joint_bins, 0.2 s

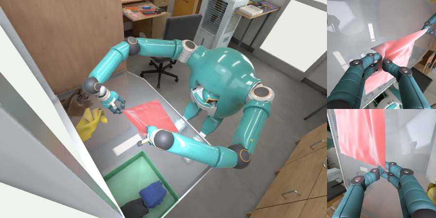R joints 117 60 -94 61 126 -102 30, 545 -254 881, -45 15 -88, 89 -4 -46, 0, tips 0 -1 145, 12 6 148, -12 3 146. L joints 100 39 -54 77 -74 82 -51, 537 -38 884, -22 -53 -82, -22 -79 57, 0, tips 0 0 145, 12 -6 148, -12 -3 146. Torso joints 377. Base. Camera 814 228 1574, -50 -38 -78, -71 69 12

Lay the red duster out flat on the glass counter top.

128 128 128 126 128 127 126 1 128 128 128 128 128 128 128 128 128 129 127 128 126 128 128 128 0 128 128 128 128 128 128 128 128 128 128 128 128 128
